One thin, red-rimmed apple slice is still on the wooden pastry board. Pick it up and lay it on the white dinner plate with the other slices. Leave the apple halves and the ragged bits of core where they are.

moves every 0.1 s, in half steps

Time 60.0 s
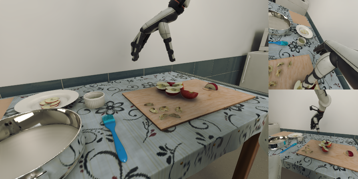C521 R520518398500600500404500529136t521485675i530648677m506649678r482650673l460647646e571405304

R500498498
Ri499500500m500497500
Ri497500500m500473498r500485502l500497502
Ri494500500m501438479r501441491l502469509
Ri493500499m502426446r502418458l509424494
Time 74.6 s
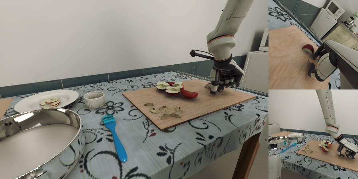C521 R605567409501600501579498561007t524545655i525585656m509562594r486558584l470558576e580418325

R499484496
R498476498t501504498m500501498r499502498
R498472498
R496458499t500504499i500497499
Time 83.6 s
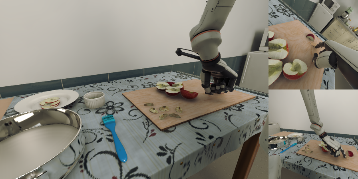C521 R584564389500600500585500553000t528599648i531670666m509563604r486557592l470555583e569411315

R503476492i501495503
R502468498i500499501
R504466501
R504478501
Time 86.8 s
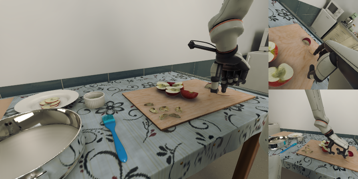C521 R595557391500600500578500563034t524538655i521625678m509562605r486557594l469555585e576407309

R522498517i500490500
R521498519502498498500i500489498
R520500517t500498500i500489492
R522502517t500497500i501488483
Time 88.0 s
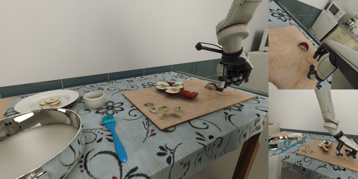C521 R606559401501600500576499565016t524540654i525591654m509562603r486557592l470556583e581411315

Rt500499499i499505502m500500502r500500502l500500502
hold
hold
R504512513500498498500t500498501
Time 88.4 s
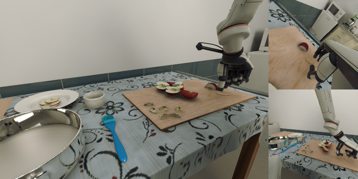C521 R607559401501600501576499565019t524538654i524596656m509562605r486557594l470556585e581411315

R508524526503498496500
R507526519
R501520504
R498514500
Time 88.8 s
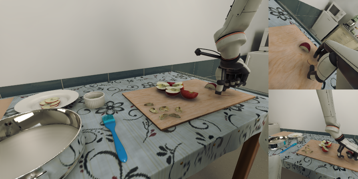C521 R608565404502600501576498565020t524538655i524596656m509562605r486557594l470556585e582415321

R498512500
R500512500500500500500
R500510498
hold
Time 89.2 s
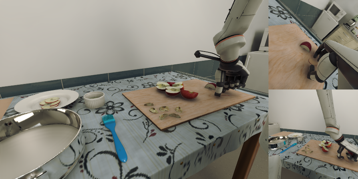C521 R608567405502600501576498565020t524538654i524596656m509562605r486557594l470556585e582416323

hold
Rt501504500i500498501
Rt501506500i500496501
hold
R499504496i500496500
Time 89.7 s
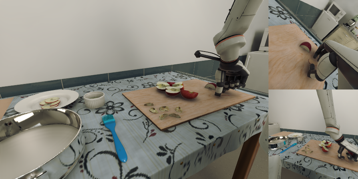C521 R608567405502600502576497565013t525543654i524593656m509562605r486557594l470556585e582416323

Ri501496500
Ri500496501
Rt499502501i500496501
Ri500496501
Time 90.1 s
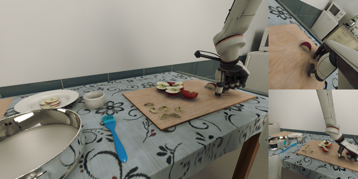C521 R608567405502600502576497565010t525544654i525589656m509561605r486557594l470556585e582416323

Rt500503500i501496500
Rt500503500i500495501
Rt500503500i500496501
Rt500501499i500499499r500500499l500500499
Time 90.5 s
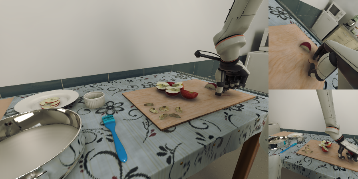C521 R608567405502600502576497565007t524545655i525585657m509561605r486557594l470556585e582416323

Rt501503498i501498498m500500496r500500496l501500496
hold
Rt500504499i500496499m500500495r500500496l501501496
Rm500500495r500500496l501501496
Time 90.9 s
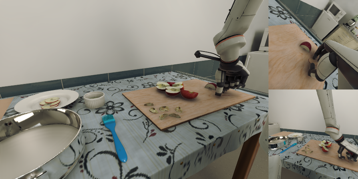C521 R608567405502600502576497565007t524546654i526586656m509562601r486557590l470556581e582416323

hold
R499504496m500500496r500501496l500501497
Rm500500496r500501496l500501497
hold
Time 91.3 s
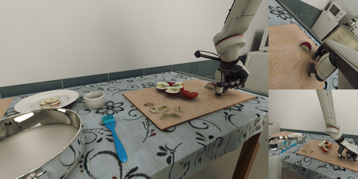C521 R608567405502600502576497565007t524546654i525586656m509562595r486558584l470558576e582416323

R499496496m500501497r499502498l500501498
R499486496
R498478498
R498470498m500501499r500501499
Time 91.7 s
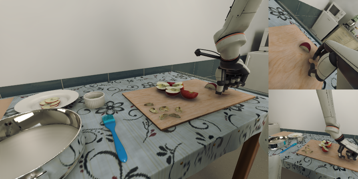C521 R608565405502600502576498565007t524546655i525586656m509563592r486559582l469559575e582415321

R496458499
R490442499
R464430497500498500500
R434428494500494502500
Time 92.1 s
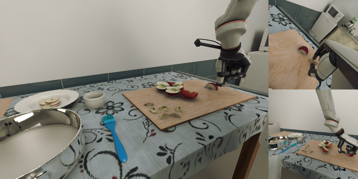C521 R605553404502600502575497566008t524546655i525586656m509564591r486560582l469559574e580409313

R404444494500490502500
R384464493500486502500
R374486491500486502500
R372496491499484504500
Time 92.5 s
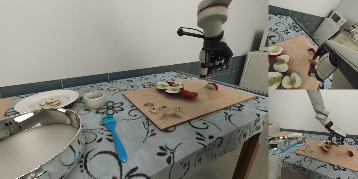C521 R585544403501600503570497571008t524546655i525586656m509564591r486560582l469559574e572405305

R372502491499484506500
R372504493499486506500
R372504493501486504500
R370502492501484506500
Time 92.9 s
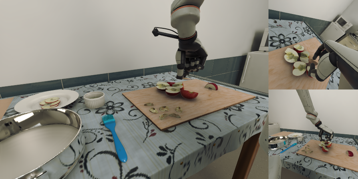C521 R553545402499600504562497579008t524546655i525586656m509564591r486560582l469559574e563406305

R370502490499484506500
R374502491499484504500
R372502493501484506500
R374502491501484506500
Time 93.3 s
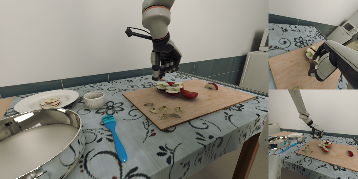C521 R525545401496600504552498585008t524546655i525586656m509564591r486560582l469559574e554409305

R374500493501484506500
R376500493501486504500
R374500493501486504500
R374500491501484506500
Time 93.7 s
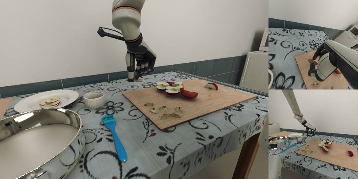C521 R497546399494600505543499590008t524546655i525586656m509564591r486560582l469559574e543414306

R372500493501484506500
R376500493501484504500
R374500493501484504500
R376500493503486507500
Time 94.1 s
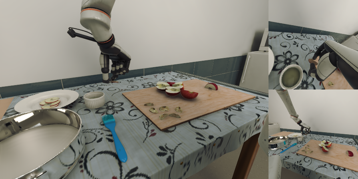C521 R469546398491600504532499595008t524546655i525586656m509564591r486560582l469559574e531422307

R374500493503484507500
R378500494501484506500
R378504494501486506500
R378508494503486505500
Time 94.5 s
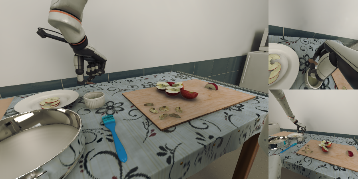C521 R442547397488599504522499598008t524546655i525586656m509564591r486560582l469559574e520433308

R384516495503488505500
R395522496503492505500
R415530497501494504500
R432534496
